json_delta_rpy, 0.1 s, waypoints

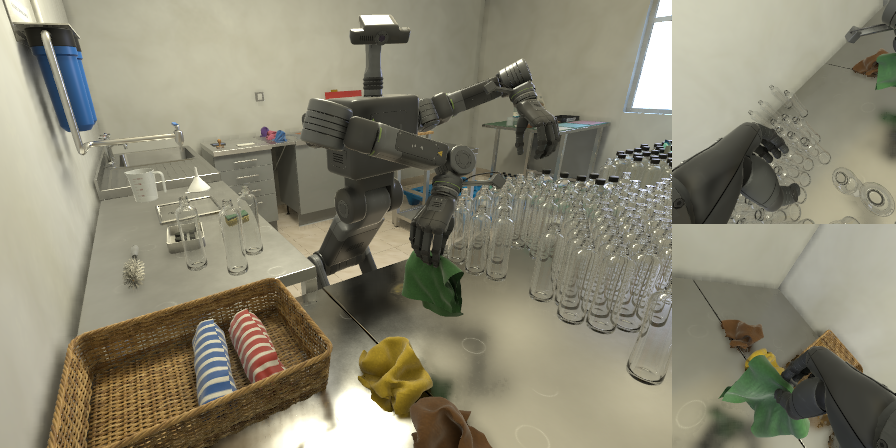R 489 -238 225, 2 -6 -100, 33 -94 6, 0, tips 16 43 123, 20 57 126, 4 56 125, -13 50 122, -27 52 110. L 438 184 393, 0 0 -100, -97 26 0, 46, tips 15 -16 124, 21 -78 125, 4 -78 125, -13 -78 122, -27 -80 110. Base. Camera 947 -806 604, -77 51 -38, 57 82 -4

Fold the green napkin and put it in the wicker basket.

{"right": {"position": {"x": -6.0, "y": -45.0, "z": 13.5}, "rotation": {"roll": -0.5, "pitch": 0.0, "yaw": 0.3}, "thumb": {"thumb_x": 2.5, "thumb_y": 24.0, "thumb_z": -12.2}, "index": {"index_x": 0.5, "index_y": -17.6, "index_z": -7.6}, "middle": {"middle_x": 0.2, "middle_y": -8.0, "middle_z": -4.0}, "ring": {"ring_x": 0.0, "ring_y": 0.7, "ring_z": -0.1}, "little": {"little_x": -0.1, "little_y": 0.4, "little_z": 0.0}}, "left": {"position": {"x": 0.3, "y": 0.8, "z": 0.1}, "rotation": {"roll": 0.1, "pitch": 0.1, "yaw": 0.0}, "thumb": {"thumb_x": 0.1, "thumb_y": 0.6, "thumb_z": 0.0}, "index": {"index_x": 0.0, "index_y": 0.1, "index_z": 0.0}, "middle": {"middle_x": 0.0, "middle_y": -0.1, "middle_z": 0.0}, "ring": {"ring_x": 0.0, "ring_y": -0.2, "ring_z": 0.0}, "little": {"little_x": 0.1, "little_y": -0.2, "little_z": 0.0}}, "base": {"forward": 0.2, "left": 0.1, "turn_left": 0.0}}
